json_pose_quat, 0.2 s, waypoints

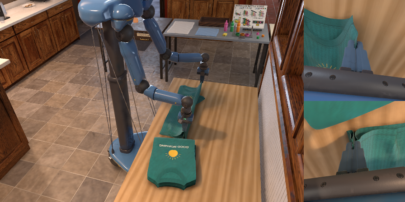R 477 -296 896, -3 1 -100, -100 1 3, 4. L 501 340 897, -3 0 -100, 100 -1 -3, 5. Base. Camera 686 -1541 2034, -27 77 -58, 95 30 -4
{"right": {"position": [0.477, -0.296, 0.896], "rotation": [0.010, 0.702, -0.712, -0.014], "gripper": 0.004}, "left": {"position": [0.501, 0.340, 0.897], "rotation": [0.011, -0.711, -0.703, 0.013], "gripper": 0.005}, "base": [0.000, 0.000, 0.000]}

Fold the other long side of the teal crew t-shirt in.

{"right": {"position": [0.490, -0.296, 0.884], "rotation": [0.019, 0.702, -0.711, -0.016], "gripper": 0.000}, "left": {"position": [0.514, 0.340, 0.884], "rotation": [0.018, -0.711, -0.703, 0.020], "gripper": 0.006}}
